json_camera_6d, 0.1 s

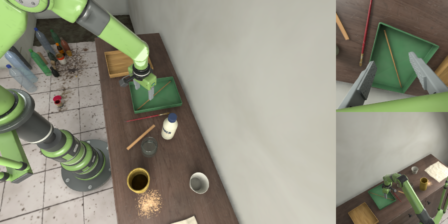R -107 -89 704, -7 45 89, -76 -60 24, 73. Camera 666, 12 -49 -86
{"arm": {"position": [-0.107, -0.089, 0.704], "rotation": [-0.642, 0.664, -0.383, -0.763, -0.600, 0.240], "gripper": 0.073}}

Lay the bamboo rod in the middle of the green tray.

{"arm": {"position": [-0.109, -0.094, 0.692], "rotation": [-0.642, 0.661, -0.389, -0.763, -0.602, 0.235], "gripper": 0.104}}
